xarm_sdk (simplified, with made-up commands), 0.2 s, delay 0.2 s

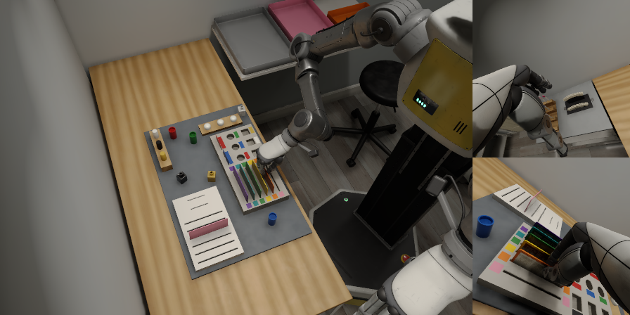R 432 -289 85, 8 -5 -100, 95 -30 9, 0, tips 17 41 134, 18 58 136, 7 48 67, -11 47 60. L 648 223 557, 0 0 -100, -100 0 0, 104, tips 9 10 133, 25 -112 135, 7 -113 135, -11 -113 131. Base. Camera 920 198 1156, -34 -46 -82, -81 59 0
right.set_servo_cartesian([432.0, -288.5, 85.4, 174.6, 1.0, 72.1])
right.set_gripper_position(0)
right.move_thumb(17.0, 41.0, 134.2)
right.move_index(18.0, 58.5, 135.7)
right.move_middle(7.2, 48.3, 67.5)
right.move_ring(-10.7, 47.1, 60.1)
left.set_servo_cartesian([647.6, 223.2, 556.8, 179.9, 0.0, -90.0])
left.set_gripper_position(850)
left.move_thumb(8.8, 9.9, 133.1)
left.move_index(24.9, -112.5, 134.8)
left.move_middle(6.5, -112.5, 135.3)
left.move_ring(-11.3, -113.2, 131.3)
base.move(0.0, 0.0, 0.0)

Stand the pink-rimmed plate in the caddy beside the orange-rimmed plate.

right.set_servo_cartesian([431.5, -288.7, 102.2, 174.6, 1.0, 72.1])
right.set_gripper_position(20)
right.move_thumb(16.0, 37.0, 134.2)
right.move_index(17.0, 63.5, 135.7)
right.move_middle(7.2, 47.3, 70.5)
right.move_ring(-10.7, 45.1, 63.1)
